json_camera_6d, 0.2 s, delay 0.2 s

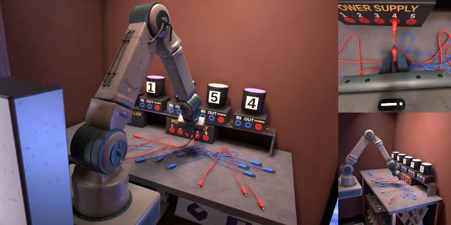R 106 104 1105, 11 62 77, 95 15 -26, 12. Base. Camera 502, 6 -95 -30
{"arm": {"position": [0.106, 0.104, 1.105], "rotation": [0.275, -0.768, 0.578, 0.955, 0.149, -0.257], "gripper": 0.012}, "base": [0.000, 0.000, 0.000]}

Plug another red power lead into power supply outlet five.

{"arm": {"position": [0.152, 0.134, 1.131], "rotation": [0.375, -0.750, 0.545, 0.908, 0.178, -0.380], "gripper": 0.000}, "base": [0.000, 0.000, 0.000]}
